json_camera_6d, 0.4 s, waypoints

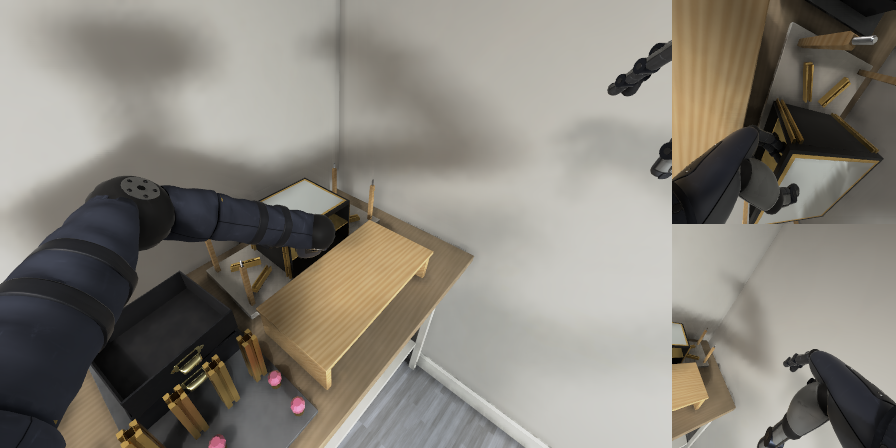R 335 -110 329, 4 45 89, 9 -89 44, 96, tips 15 -12 123, 23 106 124, 6 106 125, -10 40 66, -21 39 60. L -99 14 812, -26 -49 83, -4 -86 -51, 36, tips 15 -21 124, 24 -73 125, 7 -72 125, -10 -41 65, -22 -39 58. Base. Head 11 39. Camera 682, 0 -78 -62
{"right": {"position": [0.335, -0.110, 0.329], "rotation": [-0.995, -0.064, 0.079, 0.092, -0.892, 0.442], "gripper": 0.096, "thumb": [0.015, -0.012, 0.123], "index": [0.023, 0.106, 0.124], "middle": [0.006, 0.106, 0.125], "ring": [-0.010, 0.040, 0.066], "little": [-0.021, 0.039, 0.060]}, "left": {"position": [-0.099, 0.014, 0.812], "rotation": [-0.965, 0.166, -0.205, -0.038, -0.857, -0.514], "gripper": 0.036, "thumb": [0.015, -0.021, 0.124], "index": [0.024, -0.073, 0.125], "middle": [0.007, -0.072, 0.125], "ring": [-0.010, -0.041, 0.065], "little": [-0.022, -0.039, 0.058]}, "base": [0.000, 0.000, 0.000], "head": [0.190, 0.673]}

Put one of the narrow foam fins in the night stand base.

{"right": {"position": [0.335, -0.110, 0.329], "rotation": [-0.995, -0.064, 0.079, 0.092, -0.892, 0.442], "gripper": 0.096, "thumb": [0.015, -0.012, 0.123], "index": [0.023, 0.106, 0.124], "middle": [0.006, 0.106, 0.125], "ring": [-0.010, 0.040, 0.066], "little": [-0.021, 0.039, 0.060]}, "left": {"position": [-0.086, 0.030, 0.766], "rotation": [-0.965, 0.165, -0.204, -0.038, -0.857, -0.514], "gripper": 0.036, "thumb": [0.015, -0.021, 0.124], "index": [0.024, -0.073, 0.125], "middle": [0.007, -0.072, 0.125], "ring": [-0.010, -0.040, 0.066], "little": [-0.022, -0.039, 0.058]}, "base": [0.000, 0.000, 0.000], "head": [0.188, 0.673]}
